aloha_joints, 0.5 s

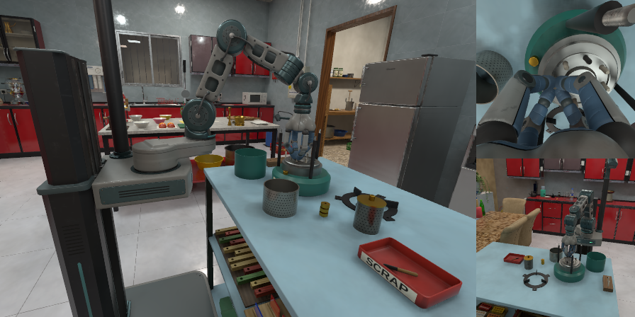R joints -16 34 16 108 0 56 -5, 570 -59 141, 0 0 -100, 98 -20 0, 2, tips 0 -11 157, 10 0 157, 0 10 157, -11 0 158. Torso joints 579. Base. Camera 72 -758 374, 33 90 -29, 94 -34 2
[-0.287, 0.585, 0.284, 1.876, -0.005, 0.981, -0.086, 0.01, 0.000, -0.011, 0.157, 0.010, 0.000, 0.157, 0.000, 0.010, 0.157, -0.011, 0.000, 0.158, 0.579, 0.000, 0.000, 0.000]

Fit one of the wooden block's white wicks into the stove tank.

[-0.288, 0.586, 0.292, 1.885, -0.005, 0.963, -0.087, 0.00, -0.001, -0.001, 0.152, -0.007, -0.002, 0.147, -0.002, -0.004, 0.149, 0.006, -0.002, 0.148, 0.579, 0.000, 0.000, 0.000]
